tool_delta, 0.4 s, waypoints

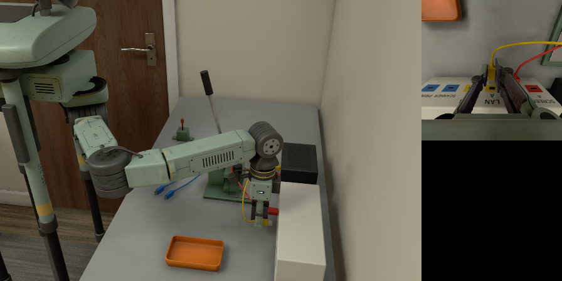R 125 752 850, 0 100 0, 17 0 99, 14. Base. Camera 815, 0 51 86, 100 1 0

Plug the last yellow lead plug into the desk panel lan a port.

R498501500500500500486 B500500500
